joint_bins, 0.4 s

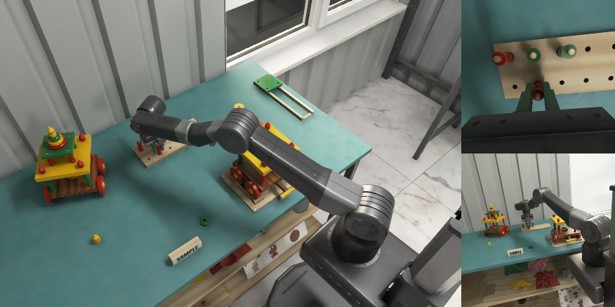R joints -24 77 23 -3 75 28, 801 242 44, 10 -1 -100, -7 -100 0, 18. Torso joints 446. Base. Camera -104 663 1131, 49 -43 -76, -66 -75 0

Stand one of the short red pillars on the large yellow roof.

128 116 129 128 139 127 24 128 128 128 128
